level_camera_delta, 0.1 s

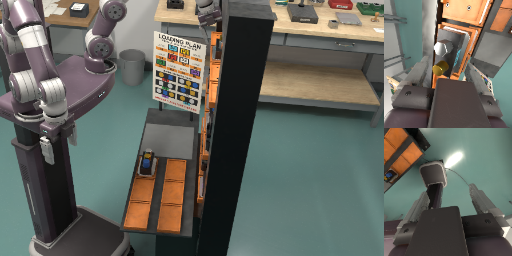R -348 879 1000, 0 100 1, -47 1 -88, 94. L 166 755 1642, 42 91 -2, -91 42 5, 84. Base. Camera 1399, 4 60 80, 100 -7 0

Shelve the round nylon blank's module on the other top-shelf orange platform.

R500500500500500500500 L501500500 B500500500
